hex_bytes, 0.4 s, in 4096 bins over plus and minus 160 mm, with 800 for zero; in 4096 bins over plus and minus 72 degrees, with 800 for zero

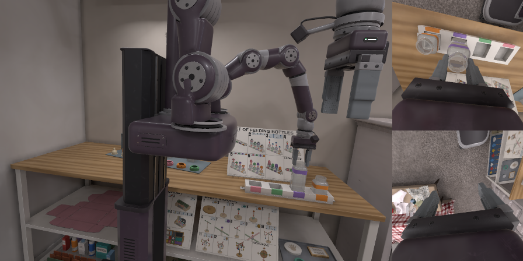R 265 15 385, 0 100 0, 18 0 98, 94. L 497 292 938, 1 100 0, -98 1 20, 43. Base. Camera 455, 1 17 98, 100 -5 0

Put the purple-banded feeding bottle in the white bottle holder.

8008008008008008000007FE7FE8CC800800800A5A800800800
